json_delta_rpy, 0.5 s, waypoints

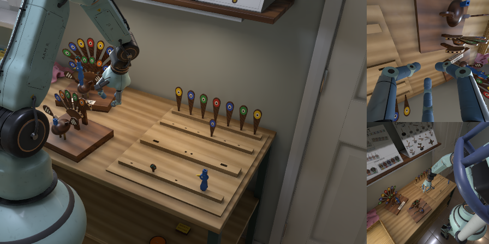R 454 81 207, 12 38 -92, 57 73 38, 36, tips 0 -26 146, 22 13 146, -23 13 147. Base. Camera -496 -694 919, 74 38 -56, 47 -88 3

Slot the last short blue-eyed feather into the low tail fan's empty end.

{"arm": {"position": {"x": 104.3, "y": -161.4, "z": -5.6}, "rotation": {"roll": -12.6, "pitch": 3.9, "yaw": 3.4}, "index": {"index_x": -0.1, "index_y": -0.1, "index_z": 0.1}, "middle": {"middle_x": -0.6, "middle_y": 0.5, "middle_z": -0.2}}, "base": {"forward": -0.1, "left": 0.0, "turn_left": 0.0}}
